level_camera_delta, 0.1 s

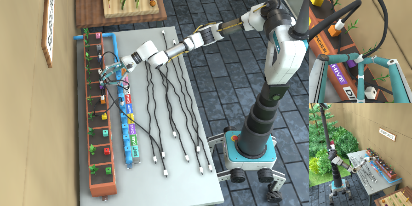R -271 1349 1206, -83 39 -40, -53 -34 77, 9, tips 0 -11 197, -4 9 194, -9 7 198. Base. Camera 2294, 0 78 62, 100 0 0

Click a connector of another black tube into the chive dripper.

R499497500500500500544t500535484i474473480m543474474
